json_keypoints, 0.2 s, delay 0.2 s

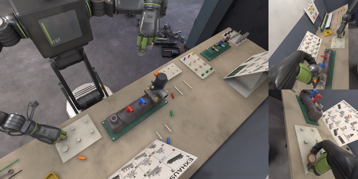R 412 -269 23, 0 0 -100, 71 71 0, 38, tips 15 20 124, 24 72 125, 6 73 125, -10 41 62, -21 40 56. L 421 224 403, 0 0 -100, -71 70 0, 24, tips 16 -26 124, 23 -65 125, 7 -66 125, -10 -43 55, -22 -42 50. Base. Camera 772 -100 821, -40 35 -85, 58 81 6
{"right": {"points": [412.2, -268.8, 143.2, 391.7, -289.2, 23.2, 432.5, -248.4, 23.2], "thumb": [15.4, 20.0, 124.0], "index": [24.0, 72.0, 125.5], "middle": [6.2, 73.5, 125.2], "ring": [-9.6, 40.6, 62.0], "little": [-21.0, 40.2, 56.0]}, "left": {"points": [420.4, 224.0, 523.0, 405.2, 239.8, 402.9, 436.5, 208.7, 403.0], "thumb": [15.9, -26.4, 124.4], "index": [23.5, -65.4, 124.9], "middle": [7.1, -65.6, 125.1], "ring": [-10.3, -42.8, 55.5], "little": [-22.1, -42.1, 50.4]}, "base": [0.0, 0.0, 0.000]}

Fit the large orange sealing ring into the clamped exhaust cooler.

{"right": {"points": [411.9, -269.2, 166.0, 396.8, -284.3, 46.0, 427.0, -254.1, 46.0], "thumb": [15.4, 23.2, 123.6], "index": [23.0, 70.5, 124.5], "middle": [6.2, 70.7, 124.5], "ring": [-9.7, 40.6, 61.7], "little": [-20.6, 40.2, 56.2]}, "left": {"points": [420.3, 224.1, 523.4, 410.5, 234.4, 403.4, 431.0, 214.1, 403.5], "thumb": [18.7, -52.3, 115.4], "index": [21.6, -52.9, 120.8], "middle": [6.3, -52.6, 119.3], "ring": [-10.4, -43.0, 55.1], "little": [-21.5, -41.3, 50.9]}, "base": [0.0, 0.1, 0.000]}
